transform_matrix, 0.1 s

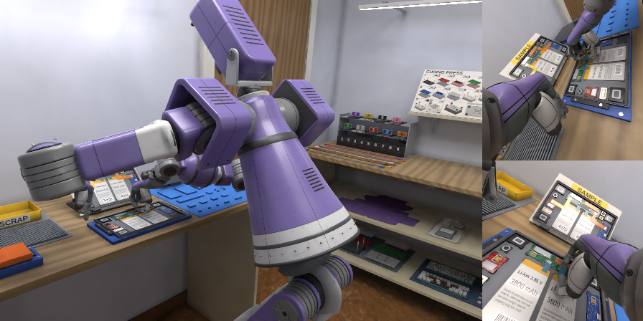R 462 114 822, 3 13 -99, 100 0 3, 14, tips 17 26 107, 17 65 108, 6 44 69, -10 41 61. L 451 303 860, -2 1 -100, -71 71 2, 0, tips 21 -44 80, 18 -47 124, 7 -43 74, -10 -40 66. Base. Camera -536 728 1316, 64 -72 -25, -74 -67 5
right matrix: -0.008 1.000 0.026 0.462 0.991 0.004 0.130 0.114 0.130 0.027 -0.991 0.822; gripper: 0.014; thumb: 0.017 0.026 0.107; index: 0.017 0.065 0.108; middle: 0.006 0.044 0.069; ring: -0.010 0.041 0.061
left matrix: -0.708 -0.706 -0.015 0.451 -0.706 0.708 0.011 0.303 0.003 0.019 -1.000 0.860; gripper: 0.000; thumb: 0.021 -0.044 0.080; index: 0.018 -0.047 0.124; middle: 0.007 -0.043 0.074; ring: -0.010 -0.040 0.066
base: 0.000 0.000 0.000

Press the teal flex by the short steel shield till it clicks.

right matrix: -0.008 1.000 0.026 0.461 0.991 0.004 0.133 0.115 0.133 0.027 -0.991 0.820; gripper: 0.012; thumb: 0.017 0.026 0.106; index: 0.018 0.063 0.107
left matrix: -0.708 -0.706 -0.015 0.451 -0.706 0.708 0.011 0.303 0.003 0.018 -1.000 0.860; thumb: 0.022 -0.044 0.080; index: 0.018 -0.048 0.125; ring: -0.009 -0.041 0.066
